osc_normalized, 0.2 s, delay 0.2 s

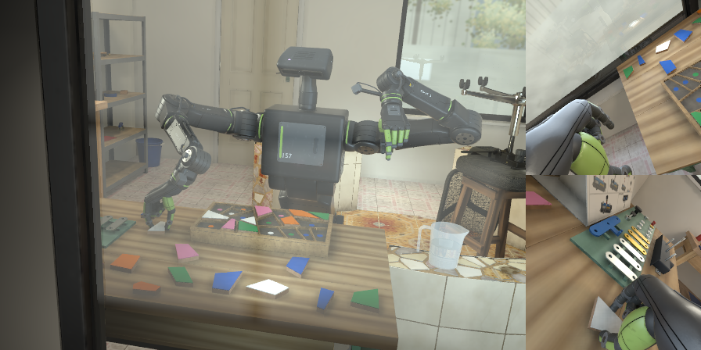R 548 -320 17, 0 0 -100, 18 -98 0, 17, tips 15 23 125, 15 66 125, 7 44 71, -10 40 63, -21 39 57. L 324 284 244, 0 1 -100, -98 -21 0, 39, tips 15 -10 124, 14 -84 125, 6 -44 74, -10 -40 66, -22 -39 59. Base. Camera 1759 273 559, -93 -23 -28, -25 97 5

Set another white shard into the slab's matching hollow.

[-0.070, 0.117, 0.185, 0.014, -0.001, 0.407, 0.96, 0.000, 0.000, 0.000, 0.000, 0.000, 0.000, 0.000, 0.000, -0.016, 0.001, -0.001, -0.015, -0.003, -0.001, -0.009, 0.000, 0.000, 0.000, 0.000, 0.000, 0.000, 0.18, 0.000, 0.000, 0.000, 0.000, 0.000, 0.000, 0.000, 0.000, 0.000, 0.000, 0.000, 0.000, 0.000, 0.000, 0.000, 0.000, 0.000, 0.000]
